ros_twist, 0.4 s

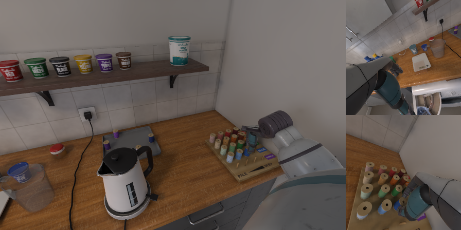R 340 -733 72, -1 0 -100, 59 -81 0, 13, tips 22 35 153, 23 82 155, 9 56 78. L 447 455 327, 0 0 -100, -100 0 0, 119, tips 21 14 152, 30 -130 154, 6 -130 154. Base. Head -39 32. Camera 119 -57 631, 66 -54 -52, -64 -77 0

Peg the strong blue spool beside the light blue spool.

right_twist: {linear: {x: 0.000, y: 0.001, z: -0.004}, angular: {x: 0.00, y: 0.00, z: 0.00}}
right_gripper: {position: 0.018}
right_thumb: {thumb_x: -0.001, thumb_y: -0.010, thumb_z: 0.000}
right_index: {index_x: 0.000, index_y: 0.008, index_z: 0.000}
right_middle: {middle_x: 0.000, middle_y: 0.000, middle_z: 0.000}
left_twist: {linear: {x: 0.000, y: 0.000, z: 0.000}, angular: {x: 0.00, y: 0.00, z: 0.00}}
left_gripper: {position: 0.119}
left_thumb: {thumb_x: 0.000, thumb_y: 0.000, thumb_z: 0.000}
left_index: {index_x: 0.000, index_y: 0.000, index_z: 0.000}
left_middle: {middle_x: 0.000, middle_y: 0.000, middle_z: 0.000}
cmd_vel: {linear: {x: 0.000, y: 0.000}, angular: {z: 0.000}}
head: {pan: 0.00, tilt: 0.00}
